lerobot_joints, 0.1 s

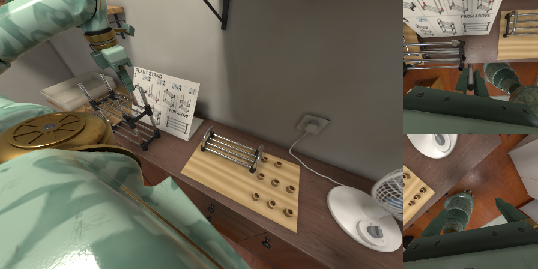R joints 47 70 -25 132 149 -147 122, 342 -334 1052, 0 1 -100, -18 -98 0, 110. L joints 84 118 -57 120 151 -126 53, 236 526 1148, 9 0 -100, 4 -100 1, 15. Torso joints 345. Base. Head 46 49. Camera 118 56 1379, 46 47 -75, 72 -70 0
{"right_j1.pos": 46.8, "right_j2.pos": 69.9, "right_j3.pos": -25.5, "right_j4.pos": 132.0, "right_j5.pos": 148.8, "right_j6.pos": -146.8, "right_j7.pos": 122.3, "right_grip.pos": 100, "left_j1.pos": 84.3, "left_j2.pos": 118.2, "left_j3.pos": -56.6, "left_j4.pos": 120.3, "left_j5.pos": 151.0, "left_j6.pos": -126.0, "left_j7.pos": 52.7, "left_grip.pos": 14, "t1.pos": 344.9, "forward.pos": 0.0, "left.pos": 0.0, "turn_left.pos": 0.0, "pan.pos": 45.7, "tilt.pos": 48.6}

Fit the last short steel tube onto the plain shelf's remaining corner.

{"right_j1.pos": 47.0, "right_j2.pos": 69.9, "right_j3.pos": -25.7, "right_j4.pos": 131.9, "right_j5.pos": 148.9, "right_j6.pos": -146.9, "right_j7.pos": 122.4, "right_grip.pos": 100, "left_j1.pos": 88.0, "left_j2.pos": 123.6, "left_j3.pos": -60.3, "left_j4.pos": 119.2, "left_j5.pos": 151.4, "left_j6.pos": -127.8, "left_j7.pos": 45.9, "left_grip.pos": 0, "t1.pos": 344.9, "forward.pos": 0.0, "left.pos": 0.0, "turn_left.pos": 0.0, "pan.pos": 45.7, "tilt.pos": 48.6}
